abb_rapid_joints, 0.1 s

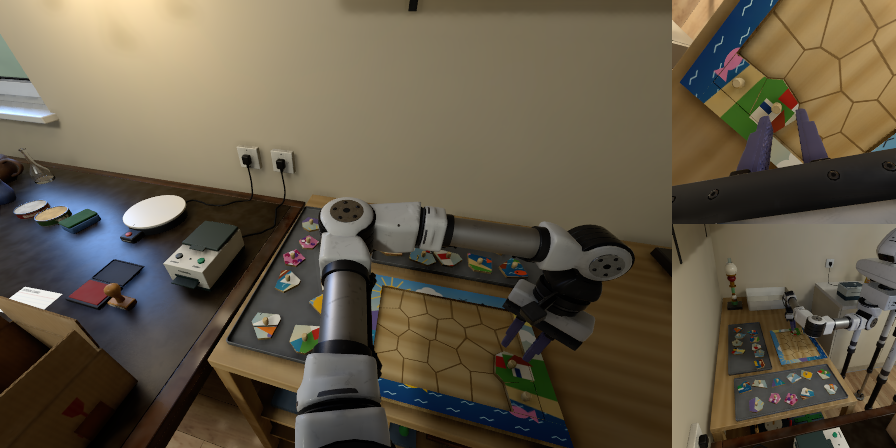R joints -15 96 87 110 74 97 121, 562 -278 66, -16 12 -98, 60 80 0, 27. Torso joints 557. Base. Camera 255 15 561, 77 14 -62, 18 -98 0
MoveAbsJ [-14.8,95.6,86.7,110.0,74.1,96.9,120.7], vmax, fine, tool0;
g_MoveTo 27.1;
Set_torso [557.0];
Set_base [0.0,0.0,0.0];

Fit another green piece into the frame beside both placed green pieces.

MoveAbsJ [-15.4,96.2,86.6,102.7,75.3,96.7,120.2], vmax, fine, tool0;
Set_base [-0.1,-0.1,0.0];
